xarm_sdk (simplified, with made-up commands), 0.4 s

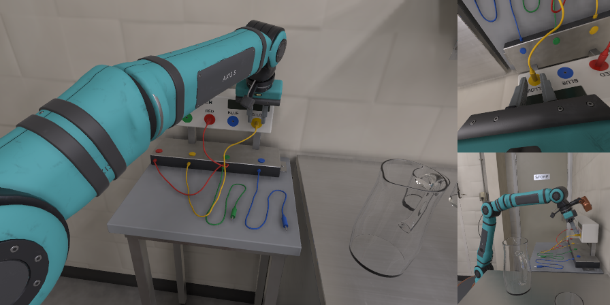R 879 12 1089, 39 14 -91, -33 94 1, 26. Camera 228 -247 1374, 77 40 -50, 48 -88 3
arm.set_servo_cartesian([879.4, 11.9, 1089.3, 179.6, 24.3, -160.9])
arm.set_gripper_position(199)

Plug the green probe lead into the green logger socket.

arm.set_servo_cartesian([819.2, -4.5, 1099.7, 180.0, 24.0, -199.9])
